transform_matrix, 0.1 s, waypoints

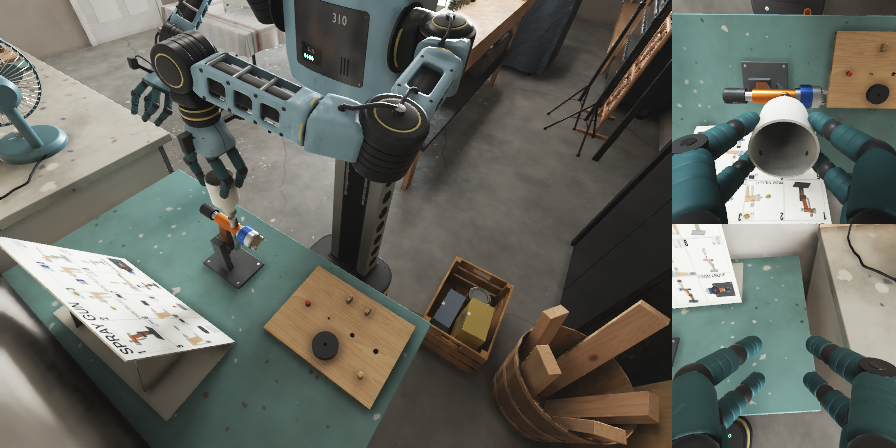R 380 -440 1070, 71 3 -71, 3 -100 -1, 36, tips 19 -26 131, 19 26 131, -19 26 131, -19 -26 131. L 451 14 1144, 1 -1 -100, -8 100 -1, 39, tips 19 27 130, 19 -28 131, -19 -28 131, -19 28 131. Base. Camera 677 471 1559, -53 -40 -75, -64 77 4
right matrix: 0.707 0.033 0.707 0.380 0.015 -0.999 0.033 -0.440 0.707 -0.013 -0.707 1.070; gripper: 0.036; thumb: 0.019 -0.026 0.131; index: 0.019 0.026 0.131; middle: -0.019 0.026 0.131; ring: -0.019 -0.026 0.131
left matrix: -0.997 -0.082 0.011 0.451 -0.082 0.997 -0.005 0.014 -0.010 -0.006 -1.000 1.144; gripper: 0.039; thumb: 0.019 0.027 0.130; index: 0.019 -0.028 0.131; middle: -0.019 -0.028 0.131; ring: -0.019 0.028 0.131
base: 0.000 0.000 0.000

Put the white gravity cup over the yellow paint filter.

right matrix: 0.707 0.040 0.706 0.380 0.018 -0.999 0.038 -0.440 0.707 -0.014 -0.707 1.070; index: 0.019 0.026 0.130; ring: -0.019 -0.025 0.131
left matrix: -0.997 -0.082 0.011 0.452 -0.082 0.997 -0.006 0.014 -0.010 -0.007 -1.000 1.132; gripper: 0.024; thumb: 0.019 0.019 0.129; index: 0.019 -0.015 0.127; middle: -0.019 -0.014 0.128; ring: -0.019 0.014 0.128
